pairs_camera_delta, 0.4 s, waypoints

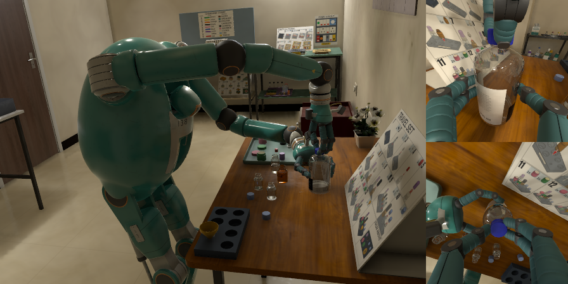R 336 20 1170, 8 95 32, 26 29 -92, 18, tips 0 -17 145, 12 18 145, -12 19 146. L 343 100 1199, 18 53 -83, -98 13 -13, 58, tips 0 39 145, 12 -37 147, -12 -37 147. Base. Camera 587, -8 -94 -34

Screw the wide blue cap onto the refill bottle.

R: position x=+3 y=+3 z=+0 rotation rx=+3.2 ry=+41.6 rz=+15.0 grip=-15 thumb thumb_x=+0 thumb_y=+24 thumb_z=-11 index index_x=+0 index_y=-17 index_z=-7 middle middle_x=+0 middle_y=-20 middle_z=-8 | L: position x=+0 y=+1 z=+1 rotation rx=+0.1 ry=+0.0 rz=+0.1 grip=-14 thumb thumb_x=+0 thumb_y=-29 thumb_z=-7 index index_x=+0 index_y=+22 index_z=-4 middle middle_x=+0 middle_y=+24 middle_z=-5 | base forward=+0 left=+0 turn_left=+0.0
